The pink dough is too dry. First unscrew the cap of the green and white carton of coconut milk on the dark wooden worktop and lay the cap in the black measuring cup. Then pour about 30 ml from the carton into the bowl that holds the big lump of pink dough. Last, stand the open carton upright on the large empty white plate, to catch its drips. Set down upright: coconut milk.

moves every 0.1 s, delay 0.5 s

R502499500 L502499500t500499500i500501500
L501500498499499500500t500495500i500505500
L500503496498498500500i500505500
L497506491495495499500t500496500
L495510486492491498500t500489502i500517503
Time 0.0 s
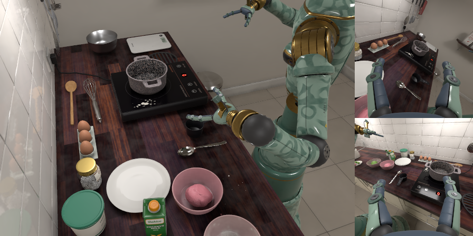C542 R554608513431524432429497571083t500451596i500549597e638628552 L515607389440522577568464564083t500550596i500451597e587635375

L494514482490489497500t500498500i500501500
L493516480489488496500t500490501i500517501
R501500500 L491517479489487495500t500504499i500494498
L491517478489487494500
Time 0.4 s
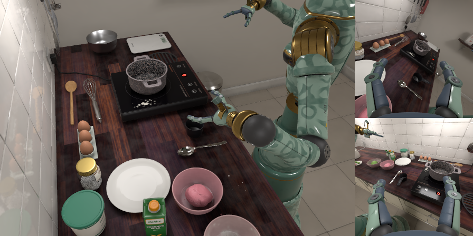C542 R554608513431524432429497571083t500451596i500549597e638628552 L514608387437525574565466568078t500545596i500456597e588635375

L491518478489487493500
L491518477489487493500t500503499i500495499
L491518477490487492500
L490518477491487491500
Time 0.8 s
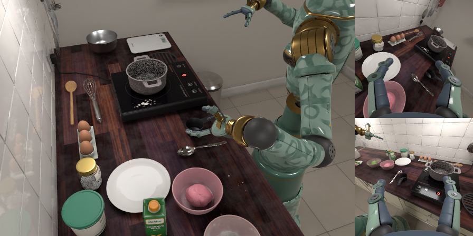C542 R554608513431524432429497571083t500451596i500549597e638628552 L511614379429538559552473581060t500537598i500466599e590634373

L490518477491488491500
L490518477491488490500
L490519476492488489500
L489519475493488488500
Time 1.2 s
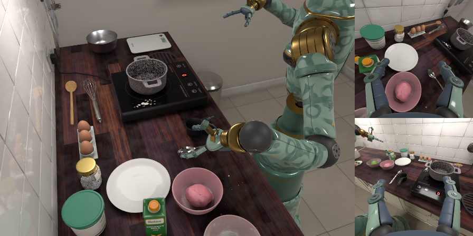C542 R554608513431524432429497571083t500451596i500549597e638628552 L506624368424555534531484594075t500543596i500457597e590631371

L490518477494488489500
L491517479496489490500
L493513483497492491500
L496508489498495494500
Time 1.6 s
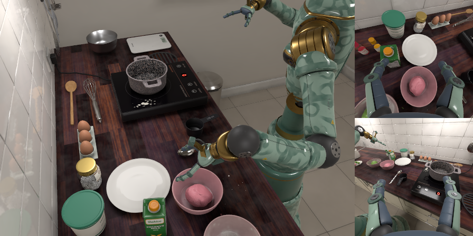C542 R554608513431524432429497571083t500451596i500549597e638628552 L501632357429570513511493599075t500543596i500457597e587627368

L499503494499497497500
L500500498
hold
hold
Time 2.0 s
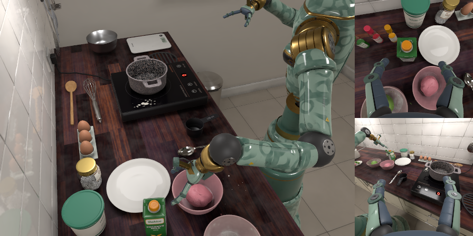C542 R554608513431524432429497571083t500451596i500549597e638628552 L496640348440580498495499600075t500543596i500457597e581622365

hold
hold
hold
L503498501
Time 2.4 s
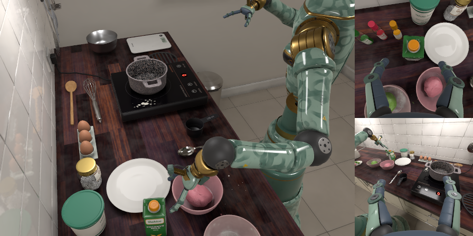C542 R554608513431524432429497571083t500451596i500549597e638628552 L496641346443582496493500600075t500543596i500457597e579621365

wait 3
L499503500
L496509500
L492518500
L488525499t500498500i500501500
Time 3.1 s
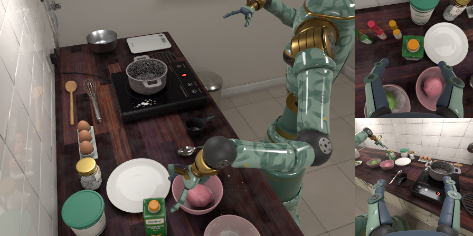C542 R554608513431524432429497571083t500450596i500549597e638628552 L496641347443582496493500600075t500543596i500457597e580621365

L487528498t500492501i500510501e488501503
L487528499t500498500i500502500
L489523499t500492501i500512501
L492517500t500499499i500502499
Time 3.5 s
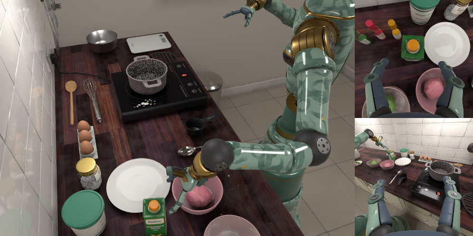C542 R554608513431524432429497571083t500450596i500549597e638628552 L494646347443582496493500600075t500543596i500457597e578622366

L495511500t500498499i500502499
L497506500t500499499i500502499
Lt500497500i500504500
L501500500t500496500i500505500
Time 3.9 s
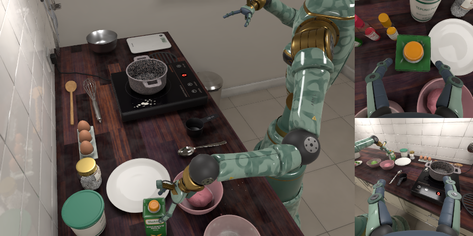C542 R554608513431524432429497571083t500450596i500549597e638628552 L488657346443582496493500600064t500538597i500463598e573623367

Lt500496500i500501500
Lt500497500i500499500
Lt500497500
Lt500499500
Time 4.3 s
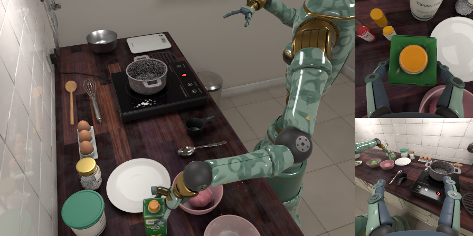C542 R554608513431524432429497571083t500451596i500549597e638628552 L486661346443582496493500600058t500536596i500466597e570623369

Lt500494500i500514499
Lt500485499i500526496
Lt500478496i500534490
Li500532491
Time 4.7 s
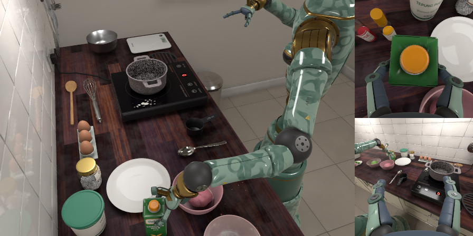C542 R554608513431524432429497571083t500450596i500549597e638628552 L486661346443582496493500600054t500532596i500467597e570623369

Lt500476494i500533489
Li500532490
L501498501
L501494501t500478495
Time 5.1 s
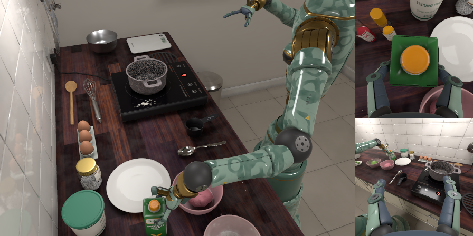C542 R554608513431524432429497571083t500450596i500549597e638628552 L486661346443582496493500600049t500530596i500470597e570623369

L502488502
L502477506
L502468511500502500500
L503466520500505500500
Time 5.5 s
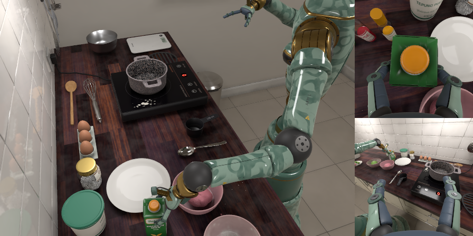C542 R554608513431524432429497571083t500450596i500549597e638628552 L486661346443582496493500600048t500529596i500471597e570623369

L504469530500508500500
L505478540500512500500
L505487547500515500500e505500499
L505494551500516500500e503501500
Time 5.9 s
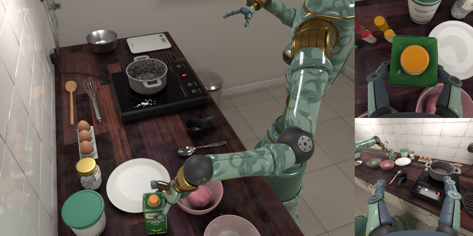C542 R554608513431524432429497571083t500451596i500549597e638628552 L486655347443582496493500600048t500529596i500471597e571622368

L506498552500516500500e501502501
L506499552501516501500e498501501
L505498551501517501500
L505498551500517500500
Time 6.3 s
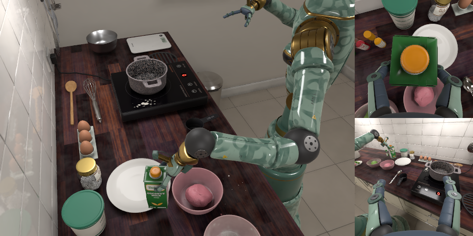C542 R554608513431524432429497571083t500450596i500549597e638628552 L487644361443582504507500600048t500529596i500471597e573621366

L505498552500517500500
L505498551500517500500
L505498551500516500500
L505499551500516500500
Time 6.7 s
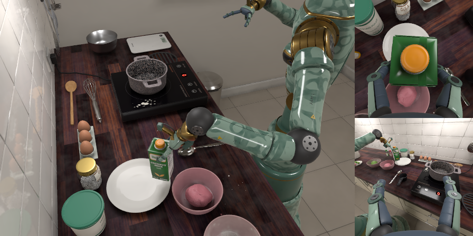C542 R554608513431524432429497571083t500450596i500549597e638628552 L489644384445582518531500595048t500529596i500471597e574621366

L505499551501517500500
L505498551501517500500
L505499551500516500500
L505504547500515500500
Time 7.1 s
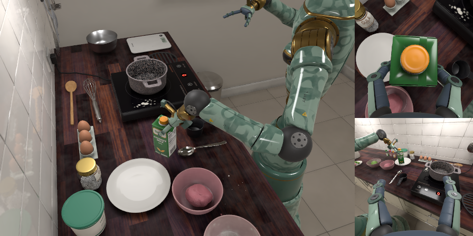C542 R554608513431524432429497571083t500450596i500549597e638628552 L491643409453582532556500583048t500529596i500471597e567620368

L505510541500513500500
L504519530500509501500
L503526520500505501500
L502528511
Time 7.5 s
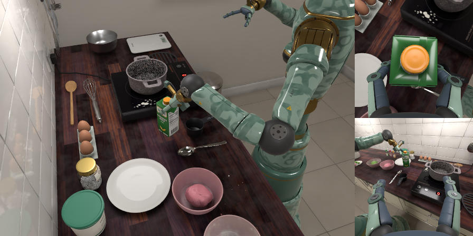C542 R554608513431524432429497571083t500450596i500549597e638628552 L492644432462582543575500567048t500529596i500471597e556618373

L502525505
L502518502
R501500499t500504500i500495500 L502511501
R498503496t500505500 L501505500
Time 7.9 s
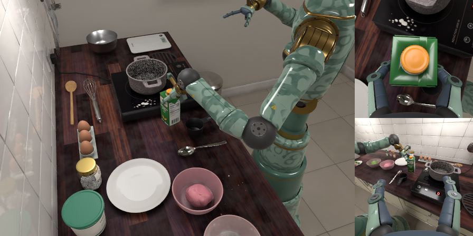C542 R554608513431524432429497571083t500450596i500549597e638628552 L493652445468582547583500555048t500529596i500471597e552626381

R494507491500501500500t500505500 L501502499t500483497i500526494
R488515482500502500500t500505501i500493501 Lt500494500i500509500
R482522474500503500500t500516502i500476502 L501500500t500501500i500499500
R477526469500503500500t500503501i500493501 Lt500503500i500497500
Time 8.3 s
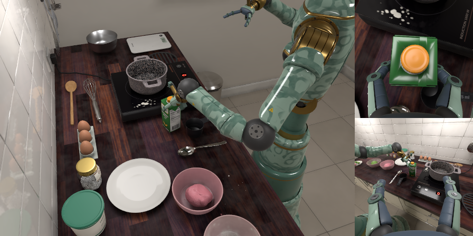C542 R554608513431524432429497571083t500451596i500549597e638628552 L494660447468582547583500555048t500529596i500471597e553629383

R475529466500504500500t500496499i500506499 L501499500t500505500i500496500
R474530465499504500500i500513498 L501496499499500498500t500511500i500491500
R474530465499504499500i500509498 L502492498496500497500t500508500
R474530465500504499500 L503486497492500495500i500496500
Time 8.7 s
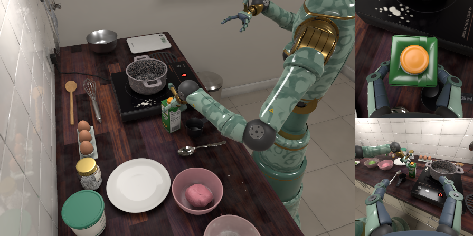C542 R549613508429524433431497572073t500458597i500541598e635631551 L494661447468582548583501555050t500530596i500469597e554630383

R475530466500504500500 L503481497488500492500
R475530466500504500500 L503478498485500491500
R475530466500504500500 L502478500484500490500
R474530466500504500500 L501479502484500489500
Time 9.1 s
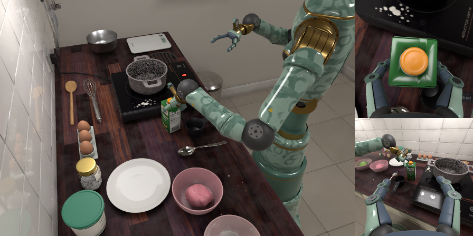C542 R536627491426524437435499576074t500457597i500542598e623644537 L494660447470584545583500555068t500540596i500461597e552629384

R475530467500503500500 L499481504484500489500
R477527469500503500500 L499483505485500490500e477487525
R480524473500503500500 L499486505487500492500e480484521
R486517480500503500500 L499489504490500494500e485486515
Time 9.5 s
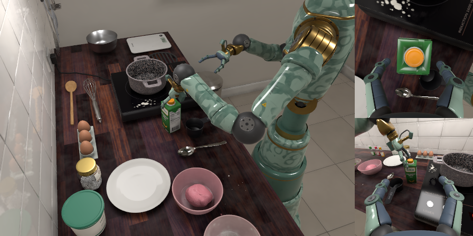C542 R526639478423524441439499580076t500456597i500543597e616650525 L495653445480593530583500555070t500540596i500460597e547626386

R492510487 L500492503494500496500e490490510
R497504494 L501496502497500498500
hold
hold
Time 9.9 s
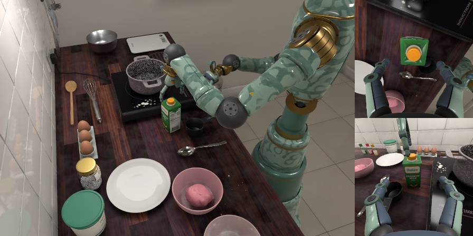C542 R515651464420524445443499582076t500456597i500543597e609653510 L494646447495600508583500555070t500540596i500460597e537621396

L502499500
hold
hold
R502499501
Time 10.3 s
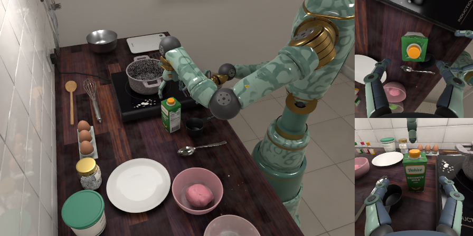C542 R511656459419524447445499583076t500456597i500543597e606652503 L493643447500600500583500555070t500540596i500460597e532617401

R503498502
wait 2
R501499500
hold
R500500499 L502499501500505500500t500488500i500511500
R498503498 L502499501500514500500e497490496
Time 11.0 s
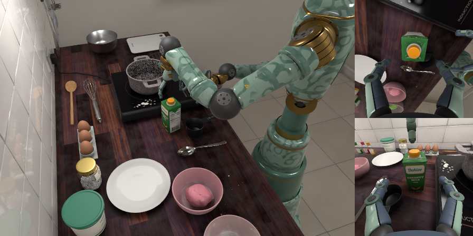C542 R512656459419524447445499583076t500456597i500543597e606652504 L493643447500600500583500555070t500540596i500460597e532617400

R493507495 L501499500500526500500t500490500i500511500e496483492
R487511491 L501499500500537500500t500498500i500506500
R482516488 L502500500500544500500t500504500i500503500
R479519486499500500500 L502499500500546501500i500505499
R480518486t500504500i500495501 L502499501500546500500t500493499i500518496
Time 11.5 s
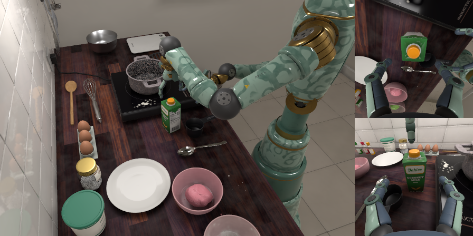C542 R511656459419524447445499583076t500456597i500543597e606652503 L493643448500600500586500550059t500535597i500465597e532617400

R483514488t500512501i500484502 L501499501500546500500t500495500i500499500
R486509490t500504500i500494501 L501499501500546500500
R488506491t500511500i500483500 L502499500500546500500t500501500
R492505494t500499499i500505498 L502499500500546500500
